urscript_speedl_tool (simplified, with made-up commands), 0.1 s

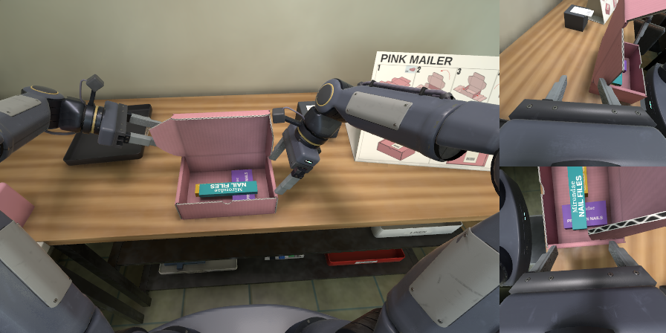R 69 461 387, -45 89 -4, -7 0 100, 100. L -234 403 465, 83 51 24, 28 -1 -96, 60. Base. Camera 541, 0 75 66, 100 0 0

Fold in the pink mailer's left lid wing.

right: speedl(in_tool([0.000, 0.000, 0.000, 0.00, 0.00, 0.00]), a=5)
right: rq_move(24)
left: speedl(in_tool([0.038, 0.074, 0.056, -0.18, -0.03, 0.02]), a=5)
left: rq_move(115)
set_base([0.000, 0.000, 0.00])
